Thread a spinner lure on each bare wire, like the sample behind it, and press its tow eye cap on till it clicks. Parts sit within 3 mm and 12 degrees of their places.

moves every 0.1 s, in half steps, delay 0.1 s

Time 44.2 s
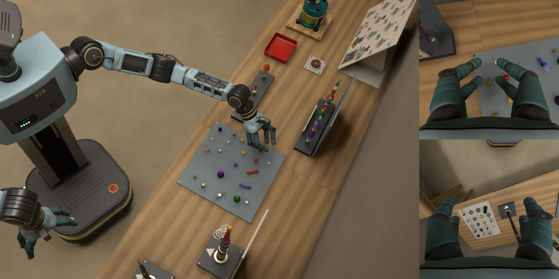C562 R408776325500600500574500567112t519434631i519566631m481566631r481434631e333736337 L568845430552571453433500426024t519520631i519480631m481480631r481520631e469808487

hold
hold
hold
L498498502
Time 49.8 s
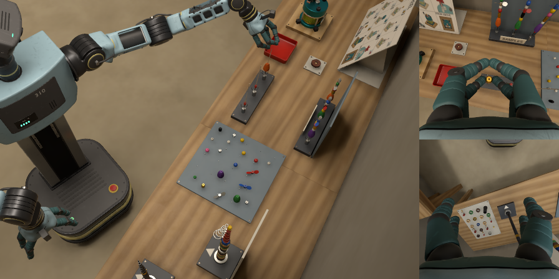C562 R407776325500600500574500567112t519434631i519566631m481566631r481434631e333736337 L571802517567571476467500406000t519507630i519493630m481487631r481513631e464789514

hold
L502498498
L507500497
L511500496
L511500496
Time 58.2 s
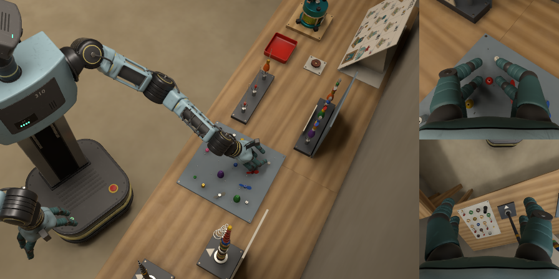C562 R407776325500600500574500567112t519434631i519566631m481566631r481434631e333736337 L563855422572568510513500401022t519519631i519481631m481481631r481519631e467813469

hold
Lt500495500i500505500m500504500r500495500
hold
Lt500494500i500505500m500504500r500495500
Lt500494500i500505500m500504500r500495500
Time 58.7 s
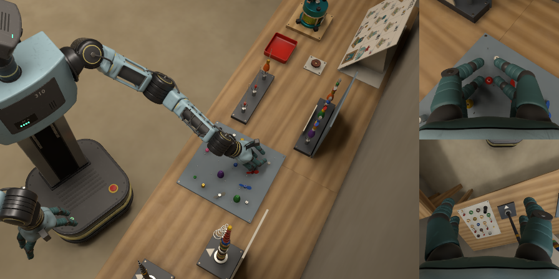C562 R407776325500600500574500567112t519434631i519566631m481566631r481434631e333736337 L563856422572568510513500401014t519515631i519485631m481484631r481516631e467813469

Lt500494500i500505500m500504500r500495500
Lt500494500i500505500m500504500r500495500
Lt500494500i500505500m500499500r500500499
Li500505500m500499500
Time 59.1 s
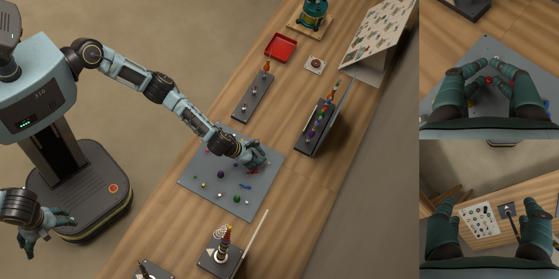C562 R407776325500600500574500567112t519434631i519566631m481566631r481434631e333736337 L563855422572568509513500401001t519507631i519490631m481486631r481513632e467813469

L498494502t500499499i500501499m500502499r500497499
L498484502t500497498i500505497m500508498r500491498
L497464504m500507498r500492498
L497442506t500494497i500509496m500511496r500489496
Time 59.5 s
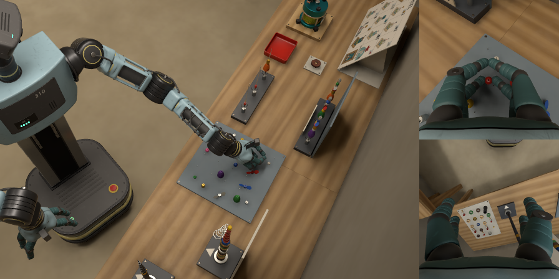C562 R407776325500600500574500567112t519434631i519566631m481566631r481434631e333736337 L563854422572568509513500401000t519505631i519492631m481486631r481512631e467813469

L499416514500502498500t500497499i500504499m500506498r500494498e514478525
L499392526500506500500t500498499
L500378547500512500500
L500378565500516500500
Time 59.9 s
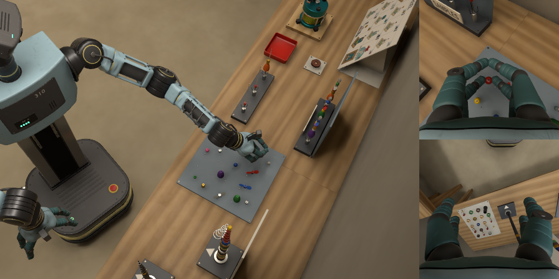C562 R407776325500600500574500567112t519434631i519566631m481566631r481434631e333735337 L563840424573568508511500401000t519505631i519492631m481486631r481512631e469810474

L503386584500518500500i500504498
L504396598500518500500e504454598
L505406609500518500500i500503498
L503416616500518500500t500498499
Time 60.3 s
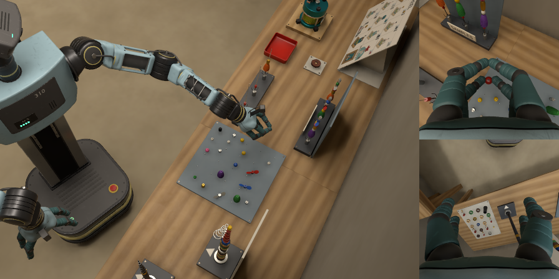C562 R407776325500600500574500567112t519434631i519566631m481566631r481434631e333736337 L564820440573568500500500400000t519505631i519492631m481486631r481512631e470802493

L504426623500518500500
L503434627500518500500
L505440627500518500500
L505446629500518500500
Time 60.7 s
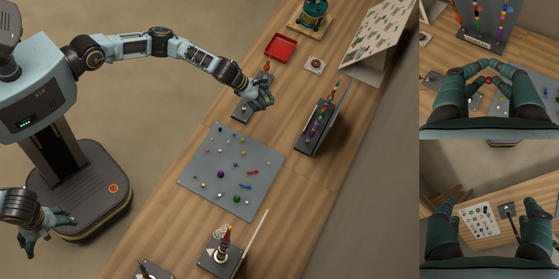C562 R407776325500600500574500567112t519434631i519566631m481566631r481434631e333736337 L565810459573568493490500400000t519505631i519492630m481486631r481512631e467794506

L506454633500518500500
L505464639502518498500
L507470642502516498500
L508476644502516500500
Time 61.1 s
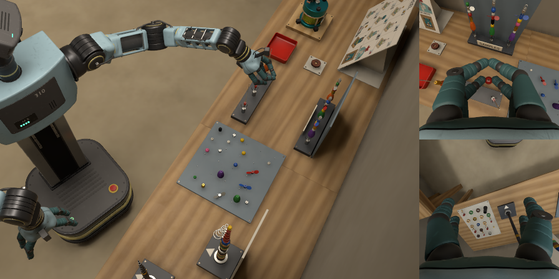C562 R407776325500600500574500567112t519434631i519566631m481566631r481434631e333736337 L566803480571568484479499402000t519505630i519492630m481486631r481512631e462796514

L509484642502516500500
L511490640500514500500
L511498628500512500500
L512504610
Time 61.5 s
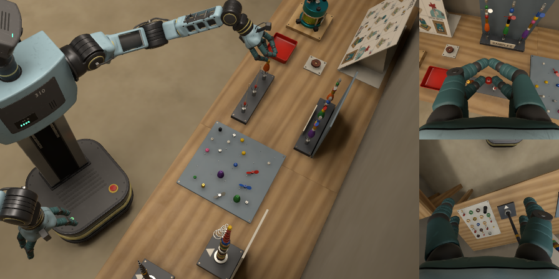C562 R407776325500600500574500567112t519434631i519566631m481566631r481434631e333736337 L568800504570568477469499405000t519505630i519492630m481486631r481512631e460796515

L510510581
L509512552502498500500
L505512527
hold
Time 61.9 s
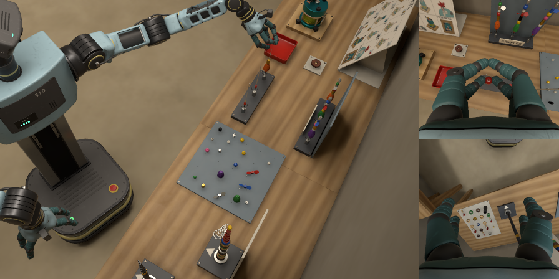C562 R407776325500600500574500567112t519434631i519566631m481566631r481434631e333736337 L571801517569568475467499406000t519505630i519492630m481486631r481512631e462791515

L497502504
hold
hold
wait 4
L496498499
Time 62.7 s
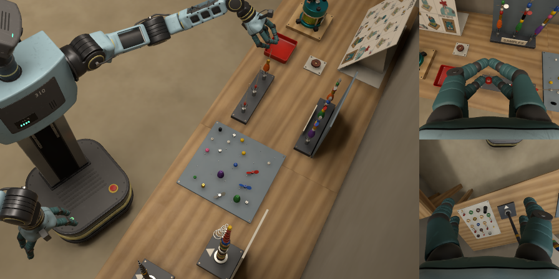C562 R407776325500600500574500567112t519434631i519566631m481566631r481434631e333736337 L571802517569568476468500405000t519505630i519492630m481486631r481512631e462791515

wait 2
L503498496
L509498494
L514500490
L516500491
L511502494
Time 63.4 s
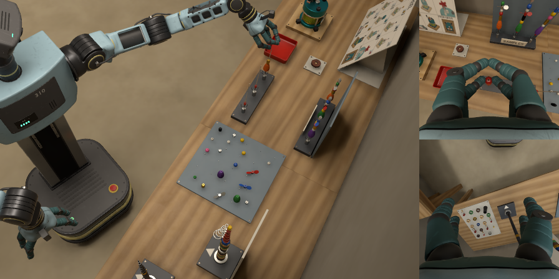C562 R407776325500600500574500567112t519434631i519566631m481566631r481434631e333736337 L572802517569568476468500405000t519505630i519492630m481486631r481512631e463789515

L507502497
L500504498
L498502500
L496504499
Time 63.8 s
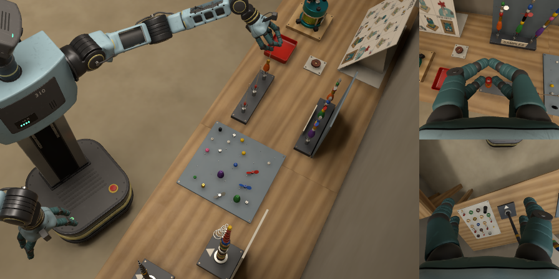C562 R407776325500600500574500567112t519434631i519566631m481566631r481434631e333736337 L575803516569568476468500405000t519505630i519492630m481486631r481512631e464787514

L496506499
L496508499
L496508499
L496516501
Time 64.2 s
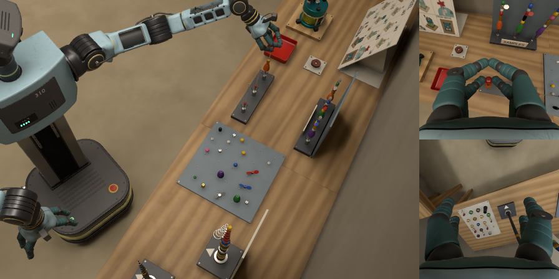C562 R407776325500600500574500567112t519434631i519566631m481566631r481434631e333736337 L575804516569568476468500405000t519505630i519492630m481486631r481512631e464788514

L496524499
L496540499
L496552499e492520501
L496560501
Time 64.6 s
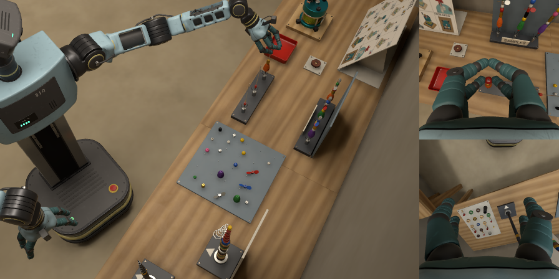C562 R407776325500600500574500567112t519434631i519566631m481566631r481434631e333736337 L575808516569568476468500405000t519505630i519492630m481486631r481512631e464790514

L496560501
L496548499
L496534499
L496518499
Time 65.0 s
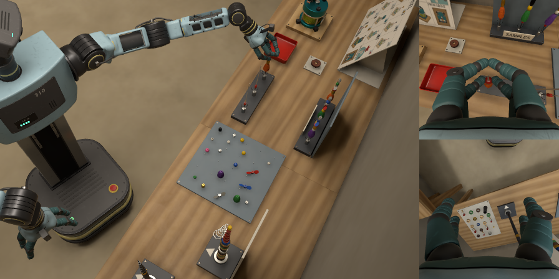C562 R407776325500600500574500567112t519434631i519566631m481566631r481434631e333735337 L575818516569568476468500405000t519505630i519492630m481486631r481512631e462794514

hold
hold
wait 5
Lt500500499i500501499m500505498r500495498
Lt500506500i500496500m500501499r500500499
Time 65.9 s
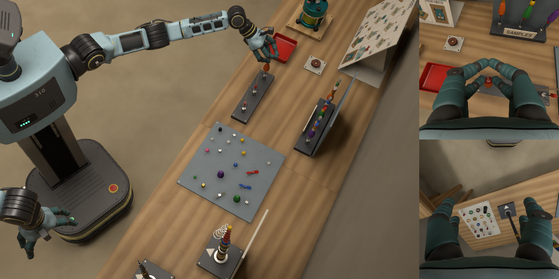C562 R407776325500600500574500567112t519434631i519566631m481566631r481434631e333735337 L575821516569568476468500405000t519505630i519492630m481486631r481512631e462795513

Lt500512501i500490501m500497500r500505500
Lt500512501i500489501m500496500r500506500
Li500492501m500496500
Lt500503500i500497500m500498500
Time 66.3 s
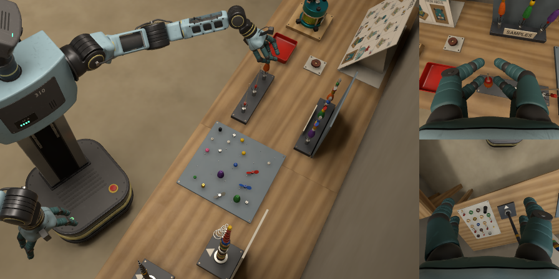C562 R407776325500600500574500567112t519434631i519566631m481566631r481434631e333735337 L575821516569568476468500405018t519517631i519483631m481483631r481517631e462795513

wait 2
L489492502
L481486505
L460478507
L441468510
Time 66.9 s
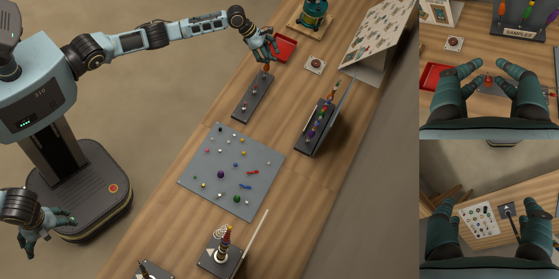C562 R408776325500600500574500567112t519434631i519566631m481566631r481434631e333735337 L574820516569568476468500405021t519519631i519482631m481482631r481518631e461796514

L420472493498504498500
L407482465497508493500
L402498433496512491500
L408512412496514487500e419582497
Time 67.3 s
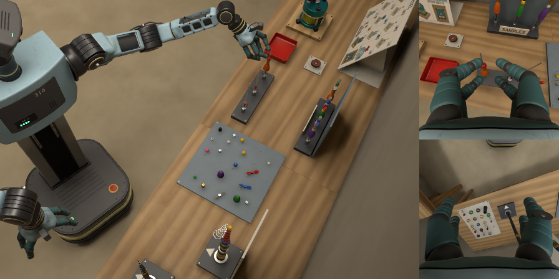C562 R407776325500600500574500567112t519434631i519566631m481566631r481434631e333735337 L563816515570567475466500406021t519519631i519482631m481482631r481519631e453805517

L415522399494518487500
L422530394492520486500
L426534391490520486500
L431538390490520486500
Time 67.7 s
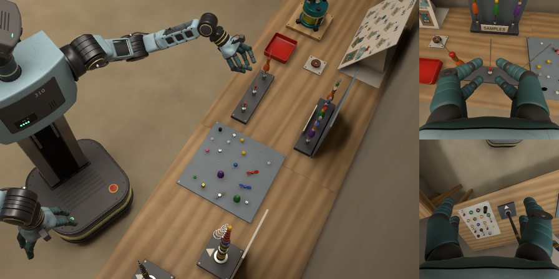C562 R407776325500600500574500567112t519434631i519566631m481566631r481434631e333736337 L548819499572561468459501409021t519519631i519482631m481482631r481519631e439818516

L433542388490520486500
L435544387490520486500
L437546387490520486500e435540468
L439548387490520488500
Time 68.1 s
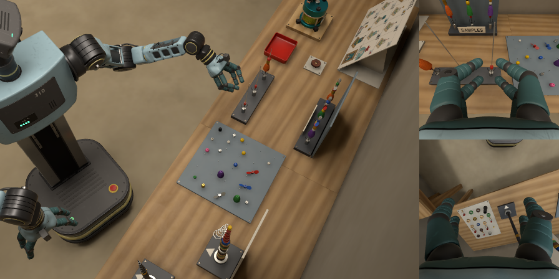C562 R407776325500600500574500567112t519434631i519566631m481566631r481434631e333736337 L537826481573553458449501414021t519519631i519482631m481482631r481519631e428828510

L441552390490520488500
L442556392488520488500
L444562394488520488500
L448566397488520488500
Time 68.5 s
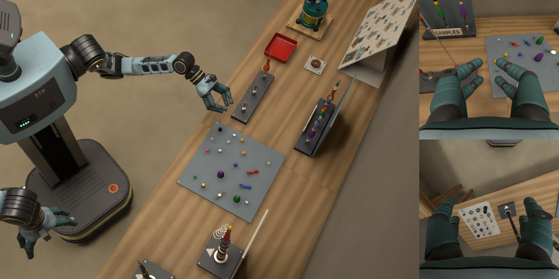C562 R407776325500600500574500567112t519434631i519566631m481566631r481434631e333736337 L527835460571544446439500420021t519519631i519482631m481482631r481519631e414834503

L455568411492516490500
L464566428
L476554453
L487538473
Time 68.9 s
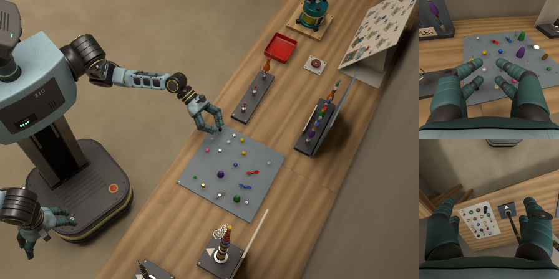C562 R407776325500600500574500567112t519434631i519566631m481566631r481434631e333736337 L520845446569538439433500425021t519519631i519482631m481482631r481519631e409836498

L494522489
L496510497
hold
hold
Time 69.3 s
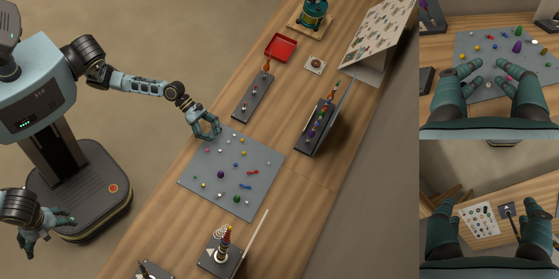C562 R407776325500600500574500567112t519434631i519566631m481566631r481434631e333736337 L519851443569538438433500426021t519519631i519482631m481482631r481519631e407837496

hold
hold
hold
L500500502
hold
hold
L500498502
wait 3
L498504500
L498510502
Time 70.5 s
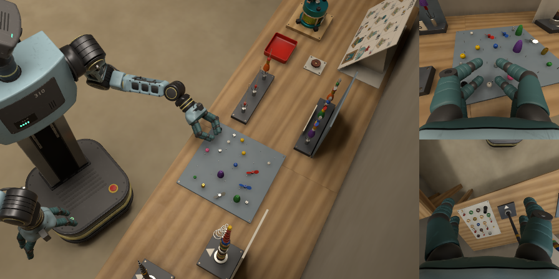C562 R407776325500600500574500567112t519434631i519566631m481566631r481434631e333736337 L519851443569538438433500426021t519519631i519482631m481482631r481519631e407837497

L498518502
L498524502
L498522500
L500516500
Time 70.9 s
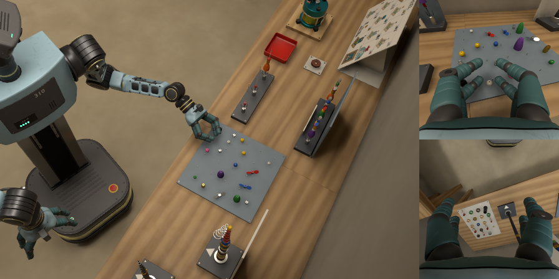C562 R407776325500600500574500567112t519434631i519566631m481566631r481434631e333736337 L519853443569538438433500426021t519519631i519482631m481482631r481519631e407837497

L500508502
hold
hold
hold
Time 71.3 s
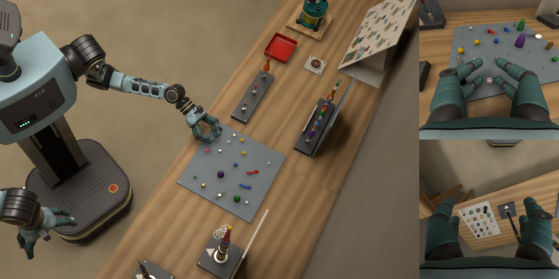C562 R407776325500600500574500567112t519434631i519566631m481566631r481434631e333736337 L519856443569538438433500426021t519519631i519482631m481482631r481519631e407837497

Lt500495500i500505500m500505500r500494500
L498500500
Lt500495500m500505500r500494500
Lt500495500i500505500m500505500r500494500
Lt500495500i500505500m500505500r500494500
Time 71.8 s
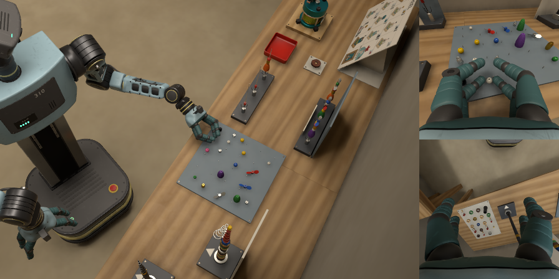C562 R407776325500600500574500567112t519434631i519566631m481566631r481434631e333736337 L519856443569538438433500426012t519514631i519486631m481486631r481514632e407837497

Lt500495500i500505500m500501500r500496499
Lt500495500i500505500r500499499
Lt500495500i500505500
L500498502t500499500i500501500m500503499r500496499
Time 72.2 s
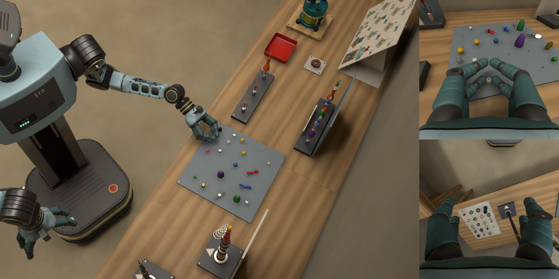C562 R407776325500600500574500567112t519434631i519566631m481566631r481434631e333736337 L519856443569538438433500426000t519508631i519491631m481487632r481512632e407837497

L498490502t500497498i500505497m500508497r500491497
L500478502m500509497r500490497
L502458509t500497498i500505497
L511438520t500498499i500503499m500507498r500494498
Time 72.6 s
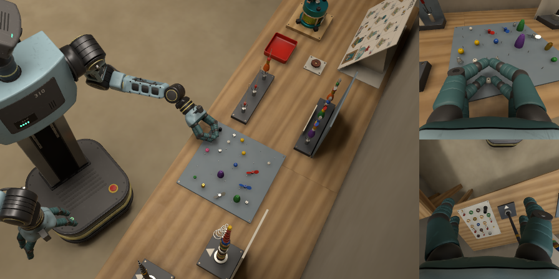C562 R407776325500600500574500567112t519434631i519566631m481566631r481434631e333736337 L519854443569538438433500426000t519506631i519493630m481487632r481510631e407837497

L523422543498494500500i500503499
L537412564498490498500
L548412582498484498500m500507497
L553418591500482498500
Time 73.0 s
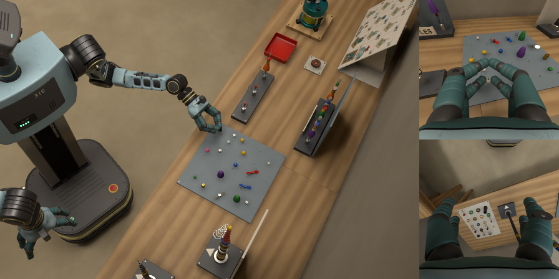C562 R407776325500600500574500567112t519434631i519566631m481566631r481434631e333736337 L522843449570538440435500424000t519506630i519493630m481487632r481510632e410836499

L556424596500482500500
L557428598500482500500
L559432600500482500500
L559434602500482498500
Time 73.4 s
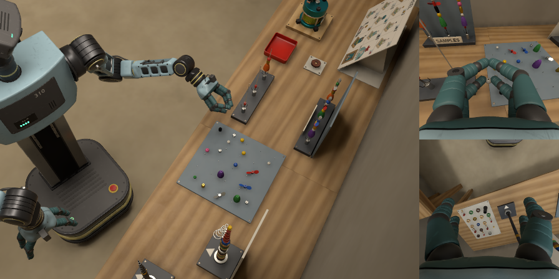C562 R407776325500600500574500567112t519434631i519566631m481566631r481434631e333736337 L532830465576538446442500418000t519506630i519493630m481487632r481511632e418834504

L559436602500480500500
L561438603500480498500
L563440603500480500500
L563442603500482498500
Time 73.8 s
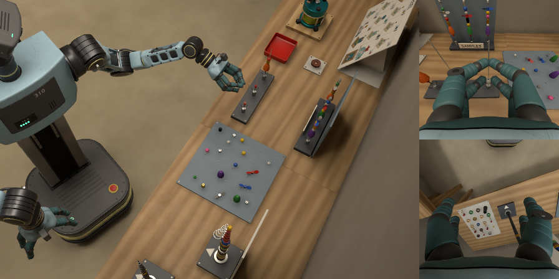C562 R407776325500600500574500567112t519434631i519566631m481566631r481434631e333736337 L543820482581538455451500413000t519506630i519493630m481487632r481511632e428829508

L563444603500482500500e560454527
L564446603500482498500e558450527
L566448604500480500500
L565452601500482498500
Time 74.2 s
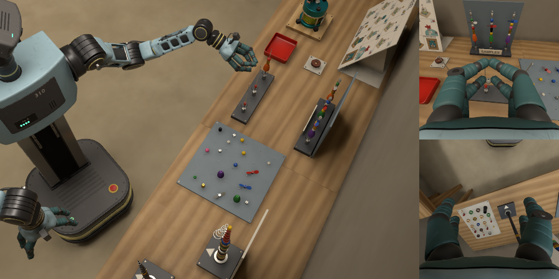C562 R407776325500600500574500567112t519434631i519566631m481566631r481434631e333736337 L554810499585538462460499409000t519506630i519493630m481487632r481511632e438822512

L559458588502486500500
L550468570
L536480547
L521490528
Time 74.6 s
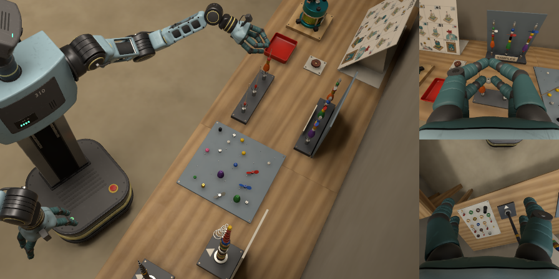C562 R407776325500600500574500567112t519434631i519566631m481566631r481434631e333736337 L565803516587538469467499406000t519506630i519493630m481487632r481511632e450811515

L510496514
hold
hold
hold
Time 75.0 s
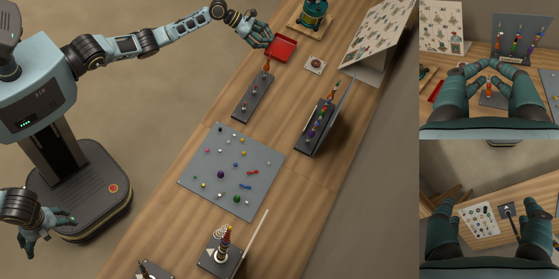C562 R407776325500600500574500567112t519434631i519566631m481566631r481434631e333736337 L568802519587538470467500405000t519506630i519493630m481487632r481511632e451809515

hold
hold
hold
L496498499
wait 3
L505498497
L514498492
L522498490
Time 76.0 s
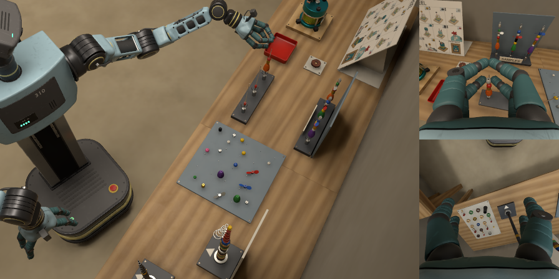C562 R407776325500600500574500567112t519434631i519566631m481566631r481434631e333736337 L568802518588538470468500405000t519506630i519493630m481487632r481511632e451809515

L522500490
L518502491
L511502494
L503504496
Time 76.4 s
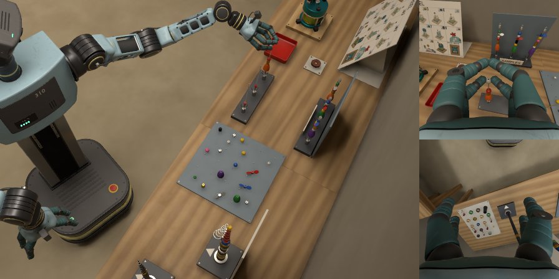C562 R408776325500600500574500567112t519434631i519566631m481566631r481434631e333736337 L572803517587538470468500405000t519506630i519493630m481487632r481511632e454807514

L498504500
L496506499
L498506500
L498508500
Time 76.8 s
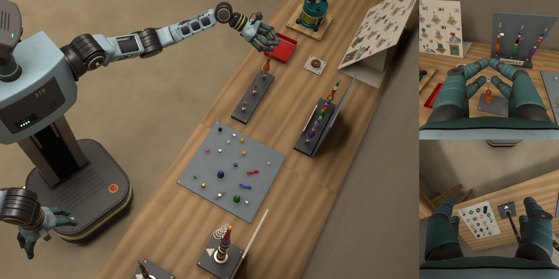C562 R407776325500600500574500567112t519434631i519566631m481566631r481434631e333736337 L573804516588538470468500405000t519506630i519493630m481487632r481511632e454807514

L498508502
L496512501
L496518501
L496530499
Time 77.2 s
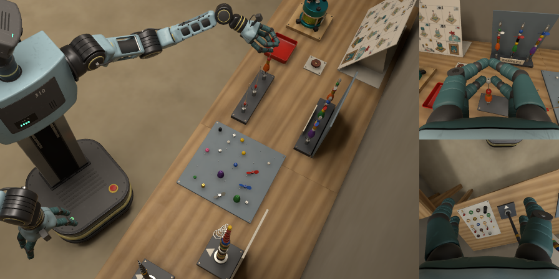C562 R407776325500600500574500567112t519434631i519566631m481566631r481434631e333736337 L573806516588538470468500405000t519506630i519493630m481487632r481511632e454808514

L498540500
L498546500
L496546499
L496536501
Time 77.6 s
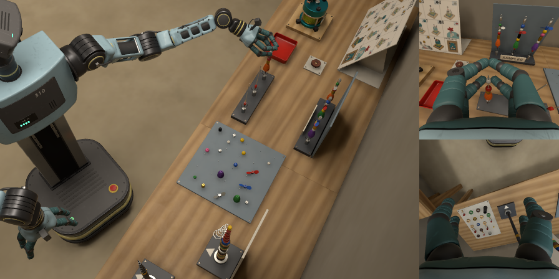C562 R407776325500600500574500567112t519434631i519566631m481566631r481434631e333736337 L573812516588538470468500405000t519506630i519493630m481487632r481511632e453810513

L496526501
hold
L498504500
hold
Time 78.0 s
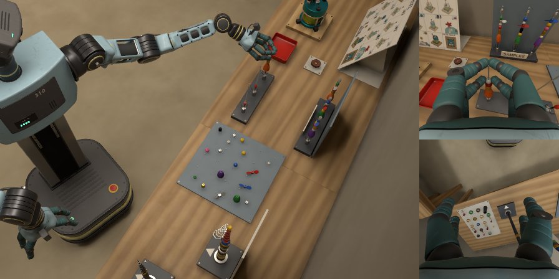C562 R407776325500600500574500567112t519434631i519566631m481566631r481434631e333736337 L573817516588538470468500405000t519506630i519493630m481487632r481511632e453812512

hold
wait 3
Lt500500499i500502499m500506498r500495498
Lt500505500i500496500m500501499r500501499
Lt500511500i500490500m500495499r500506499
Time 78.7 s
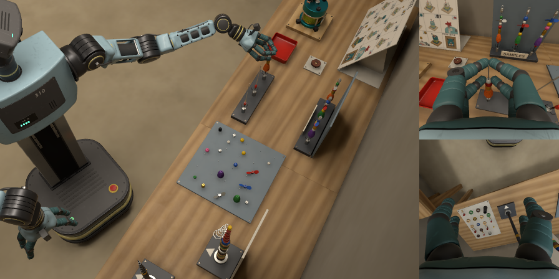C562 R407776325500600500574500567112t519434631i519566631m481566631r481434631e333736337 L573817516588538470468500405000t519507630i519493630m481487632r481511632e453812511

Lt500511501i500488501m500494500r500508500
Li500491501m500494500r500507500
Lr500504500
hold
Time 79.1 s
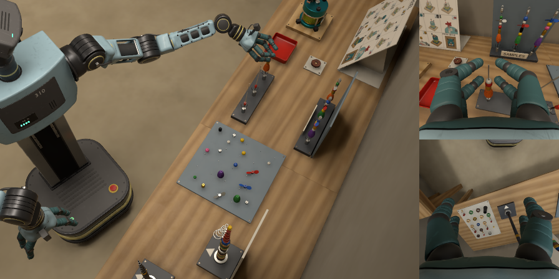C562 R407776325500600500574500567112t519434631i519566631m481566631r481434631e333736337 L573817516588538470468500405021t519518631i519481631m481481631r481519631e453812511

Lt500501500
L489494502
L480488507
L461476511
L441464520e460516521
